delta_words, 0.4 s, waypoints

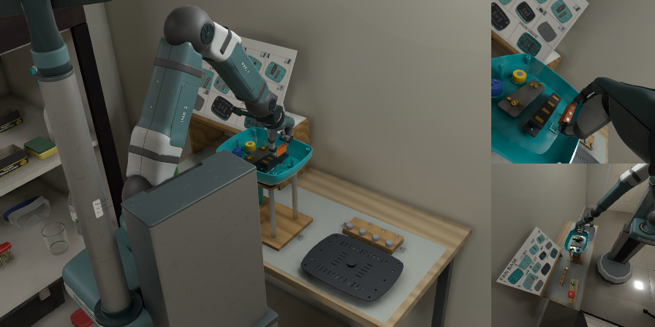R 34 882 1436, -7 100 6, 64 0 76, 24, tips 15 19 124, 15 72 125, 7 44 63. Base. Camera 1194, -4 54 84, 100 7 0

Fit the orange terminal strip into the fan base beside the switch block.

R right 12 down 52 away 1 cw 1 close 15t502526493i503474492m500500500 B500500500
